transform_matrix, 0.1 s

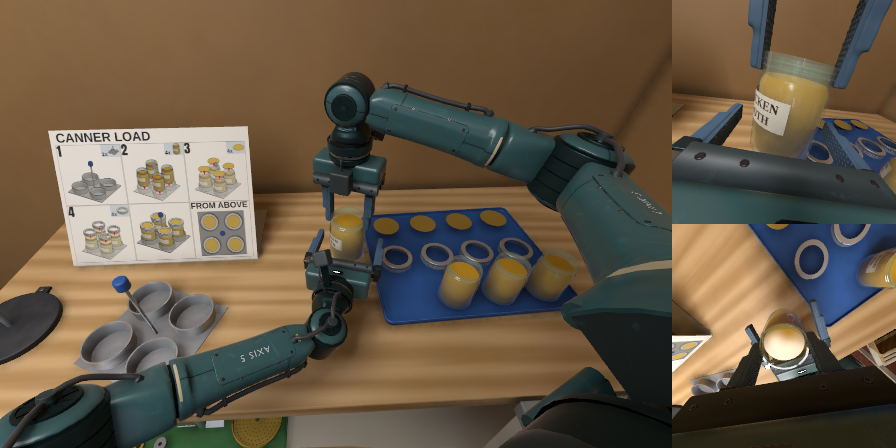R 483 -260 185, -2 0 -100, -76 -65 1, 61. L 493 -271 113, 76 -65 0, -65 -76 0, 110. Base. Head -27 40. Camera 105 -39 541, 68 -35 -65, -46 -89 0
right matrix: 0.647 -0.762 -0.017 0.483 -0.762 -0.647 -0.002 -0.260 -0.009 0.014 -1.000 0.185; gripper: 0.061
left matrix: -0.002 -0.652 0.758 0.493 -0.002 -0.758 -0.652 -0.271 1.000 -0.003 0.000 0.113; gripper: 0.110
base: 0.000 0.000 0.000
head: -0.478 0.704

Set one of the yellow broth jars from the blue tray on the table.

right matrix: 0.647 -0.762 -0.015 0.483 -0.762 -0.647 -0.002 -0.260 -0.009 0.012 -1.000 0.167; gripper: 0.051
left matrix: -0.003 -0.652 0.758 0.493 -0.002 -0.758 -0.652 -0.271 1.000 -0.004 0.001 0.113
head: -0.476 0.704
